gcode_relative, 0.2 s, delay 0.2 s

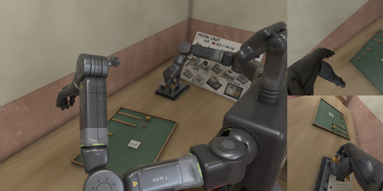R 550 -323 65, -1 0 -100, 18 98 0, 8, tips 18 31 106, 18 63 107, 6 44 66, -10 41 59, -22 41 53. L 480 333 325, 0 0 -100, -100 0 0, 96, tips 15 12 123, 21 -106 124, 4 -106 125, -13 -107 122, -28 -104 102. Base. Camera -127 750 845, 53 -65 -55, -78 -63 -1

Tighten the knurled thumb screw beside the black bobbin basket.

T1 G91 G1 X0.4 Y-0.1 Z-0.3 A-0.1 B-0.1 C-18.0 S0.0
T1 M100 (middle) 0.0 1.0 -0.8
T1 M100 (ring) 0.0 0.8 -1.2
